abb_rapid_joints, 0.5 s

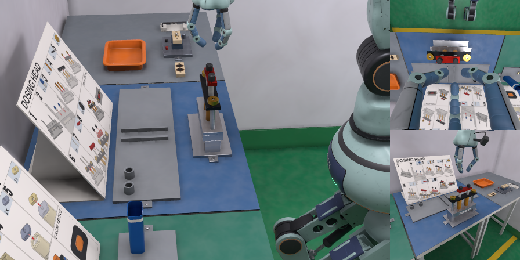R joints 7 -5 103 1 72 -71, 372 -42 282, 0 0 -100, 43 90 0, 29, tips 0 -22 146, 19 11 146, -20 11 146. Torso joints 202. Camera 457 1102 811, -3 -82 -56, -100 3 1
MoveAbsJ [6.8,-5.0,103.1,1.3,71.8,-71.4], vmax, fine, tool0;
g_MoveTo 28.5;
Set_thumb [0.0,-22.4,146.2];
Set_index [19.0,10.8,145.9];
Set_middle [-19.7,10.8,146.3];
Set_torso [201.7];

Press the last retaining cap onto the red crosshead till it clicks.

Stop;
